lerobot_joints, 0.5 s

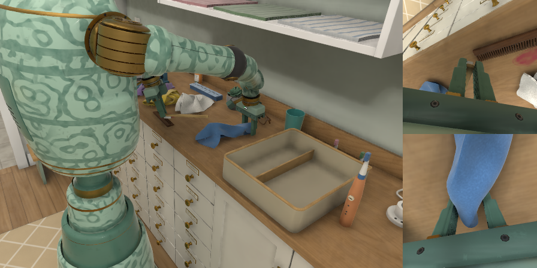R joints 82 2 -120 39 -96 67 -161, 595 -98 15, 9 0 -100, 0 100 0, 35. L joints 26 39 -53 131 70 -109 58, 335 124 65, 22 -21 -95, 69 73 0, 12. Torso joints 389. Base. Camera -200 -851 600, 52 70 -49, 81 -58 3
{"right_j1.pos": 82.2, "right_j2.pos": 1.9, "right_j3.pos": -119.8, "right_j4.pos": 38.8, "right_j5.pos": -95.6, "right_j6.pos": 67.4, "right_j7.pos": -160.7, "right_grip.pos": 32, "left_j1.pos": 26.2, "left_j2.pos": 39.0, "left_j3.pos": -53.2, "left_j4.pos": 130.7, "left_j5.pos": 70.4, "left_j6.pos": -109.2, "left_j7.pos": 57.6, "left_grip.pos": 11, "t1.pos": 389.0, "forward.pos": 0.0, "left.pos": 0.0, "turn_left.pos": 0.0}

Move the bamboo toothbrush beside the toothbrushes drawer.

{"right_j1.pos": 82.1, "right_j2.pos": 1.7, "right_j3.pos": -119.8, "right_j4.pos": 38.3, "right_j5.pos": -95.5, "right_j6.pos": 67.6, "right_j7.pos": -161.0, "right_grip.pos": 69, "left_j1.pos": 27.0, "left_j2.pos": 36.4, "left_j3.pos": -53.0, "left_j4.pos": 128.5, "left_j5.pos": 69.1, "left_j6.pos": -112.4, "left_j7.pos": 67.6, "left_grip.pos": 8, "t1.pos": 389.1, "forward.pos": 0.0, "left.pos": 0.1, "turn_left.pos": 0.0}
